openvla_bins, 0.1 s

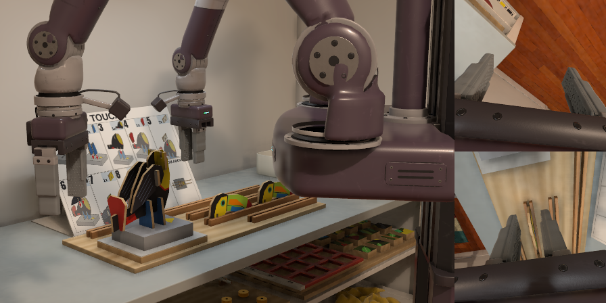R -81 12 1529, 2 98 20, -73 -13 67, 30. L -242 67 967, 0 98 19, -15 19 -97, 94. Base. Camera 1267, 0 -98 -19

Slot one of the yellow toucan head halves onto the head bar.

135 137 141 127 128 128 81 128 128 128 128 128 128 255 128 128 128
